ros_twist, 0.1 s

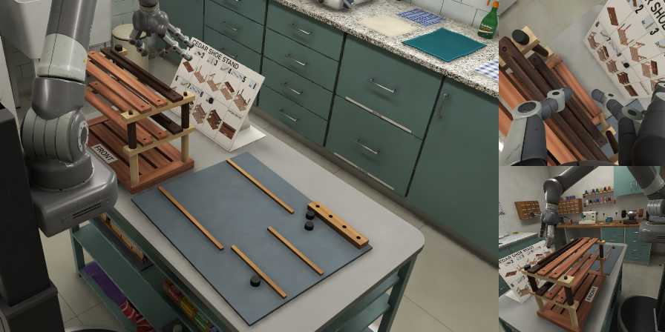R 612 445 345, 21 24 -95, 76 -65 0, 36, tips 0 -31 176, 30 124 157, 0 28 178, -30 122 160. Base. Camera -329 -988 1131, 57 57 -59, 74 -67 8

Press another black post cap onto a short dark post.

twist: {linear: {x: 0.034, y: -0.231, z: -0.012}, angular: {x: -0.05, y: 0.05, z: 0.66}}
gripper: {position: 0.036}
thumb: {thumb_x: 0.000, thumb_y: 0.000, thumb_z: 0.000}
index: {index_x: 0.000, index_y: 0.000, index_z: 0.000}
middle: {middle_x: 0.000, middle_y: 0.000, middle_z: 0.000}
ring: {ring_x: 0.000, ring_y: 0.000, ring_z: 0.000}
cmd_vel: {linear: {x: 0.000, y: 0.000}, angular: {z: 0.00}}
